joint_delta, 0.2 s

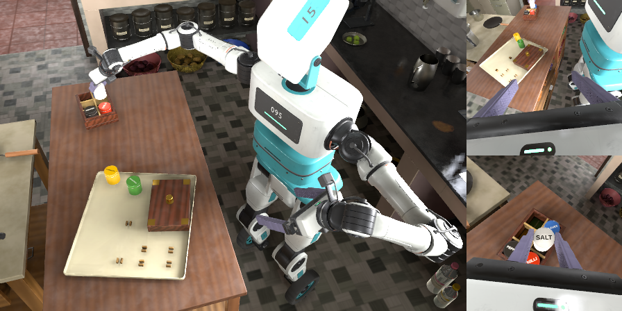R joints 87 84 -94 74 -125 70 75, 425 -779 135, 14 -60 -78, -97 -23 0, 49. L joints 42 79 -11 114 -45 90 -45, 340 234 337, 3 -76 -65, -100 -3 0, 128. Torso joints 393. Base. Camera 819 601 1164, -44 -52 -74, -79 62 3

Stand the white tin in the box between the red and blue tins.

R492496497497498494507495 B500500500
